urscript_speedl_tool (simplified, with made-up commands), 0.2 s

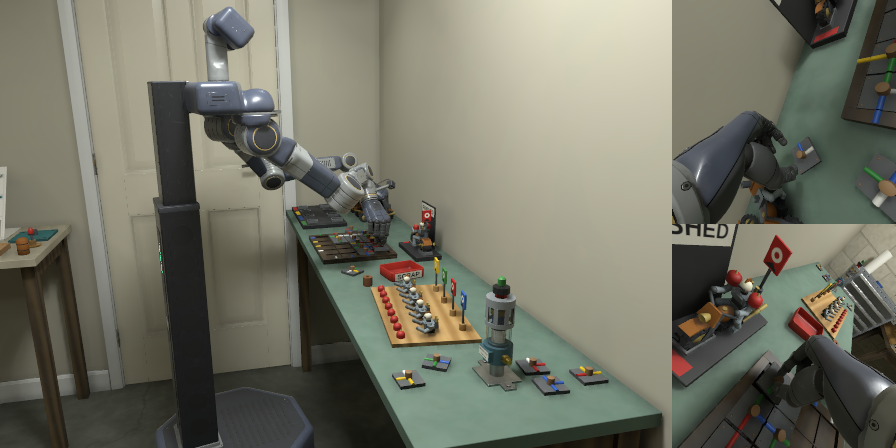R 137 517 1735, -1 100 1, 41 2 -91, 3, tips 15 33 124, 16 56 126, 6 45 64, -10 42 58, -22 41 52. L 157 509 2086, 10 97 22, -91 0 41, 20, tips 15 -22 125, 15 -71 125, 7 -43 74, -10 -40 66, -21 -39 59. Base. Camera 566, -1 25 97, 100 2 0

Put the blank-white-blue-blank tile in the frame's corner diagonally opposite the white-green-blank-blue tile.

right: speedl(in_tool([0.001, 0.005, 0.002, 0.00, 0.00, 0.00]), a=5)
right: rq_move(255)
right: set_thumb([0.000, 0.000, 0.000])
right: set_index([0.000, 0.000, 0.000])
right: set_middle([0.000, 0.000, 0.000])
right: set_ring([0.000, 0.000, 0.000])
right: set_little([0.000, 0.000, 0.000])
left: speedl(in_tool([0.002, -0.003, 0.000, 0.00, 0.00, 0.00]), a=5)
left: rq_move(202)
left: set_thumb([0.000, 0.000, 0.000])
left: set_index([0.000, 0.000, 0.000])
left: set_middle([0.000, 0.000, 0.000])
left: set_ring([0.000, 0.000, 0.000])
left: set_little([0.000, 0.000, 0.000])
set_base([0.000, 0.000, 0.00])
